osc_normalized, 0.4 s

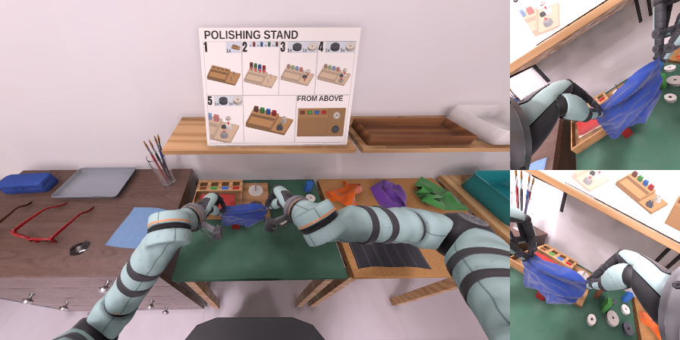R 428 -40 220, 20 38 -90, 98 0 21, 0, tips 11 36 105, 15 44 106, 5 38 53. L 426 97 192, 21 -31 -93, -98 -1 -21, 0, tips 13 -39 104, 13 -51 105, 6 -37 54. Base. Head 0 37. Camera 141 -1 641, 72 0 -70, 0 -100 0

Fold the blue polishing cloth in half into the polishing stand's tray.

[0.037, 0.325, 0.034, -0.009, -0.090, -0.002, 1.00, 0.000, 0.000, 0.000, 0.000, 0.000, 0.000, 0.000, 0.000, 0.000, 0.043, 0.326, 0.032, -0.003, -0.088, -0.003, 1.00, 0.000, 0.000, 0.000, 0.000, 0.000, 0.000, 0.000, 0.000, 0.000, 0.000, 0.000, 0.000, 0.000, 0.000]
